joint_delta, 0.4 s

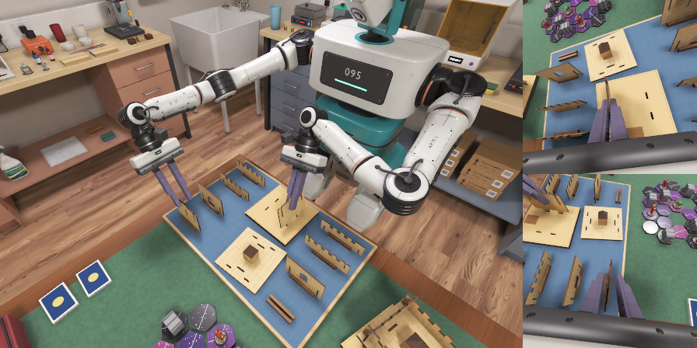R joints 73 24 -46 40 -98 95 -79, 628 -201 129, 0 52 -86, 100 -1 0, 25. L joints 71 8 -91 116 -137 114 96, 406 21 91, 52 18 -83, 0 -98 -21, 4. Torso joints 321. Base. Camera 833 324 730, -51 -50 -70, -69 72 -2

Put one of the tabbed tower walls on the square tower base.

R479501499503497479489500 L530496471491529466527496 B500500500
